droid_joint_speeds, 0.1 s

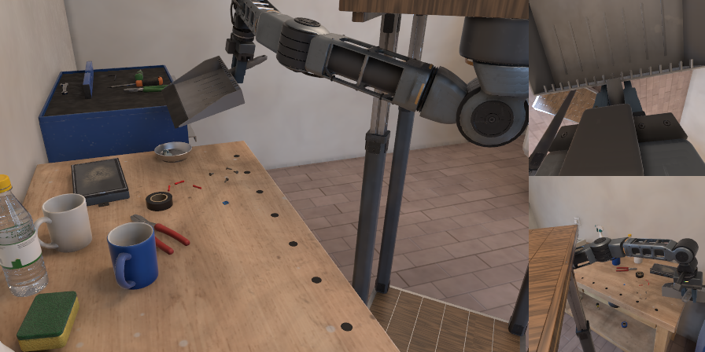R joints 86 103 89 51 89 87 84, 46 -716 1083, -6 -24 -97, -66 -72 22, 26. Torso joints 272. Camera 1210 -7 1401, -80 -42 -44, -47 89 0

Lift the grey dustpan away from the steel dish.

[0.00, 0.00, 0.00, 0.00, 0.00, 0.00, 0.00, 1.00, 0.000]
